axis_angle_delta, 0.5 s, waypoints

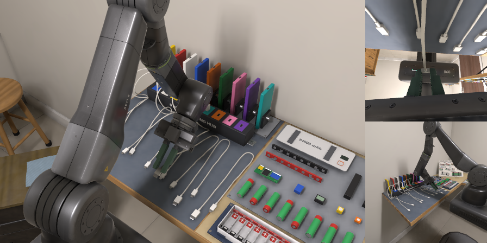R 352 27 76, -80 -3 -60, 12 -99 -11, 15. Base. Camera -119 -424 836, 58 46 -67, 60 -80 -2

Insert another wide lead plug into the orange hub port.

position: 9.6 0.4 3.8; rotation: 0.58 -0.58 0.58 43.4; gripper: 0.0
base: 0.0 0.0 0.0
